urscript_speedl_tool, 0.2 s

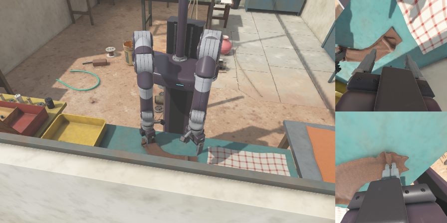R -87 1016 838, 0 100 1, -50 -1 87, 5. L 150 885 698, 0 100 1, 56 0 -83, 80. Base. Camera 1032, 2 68 73, 100 -3 0

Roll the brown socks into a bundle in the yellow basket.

speedl(in_tool([0.050, 0.010, -0.208, 0.00, 0.00, 0.00]), a=5) # right
rq_move(255) # right
speedl(in_tool([0.030, -0.044, 0.000, 0.16, 0.18, -1.58]), a=5) # left
rq_move(37) # left
set_base([0.000, 0.000, 0.00])
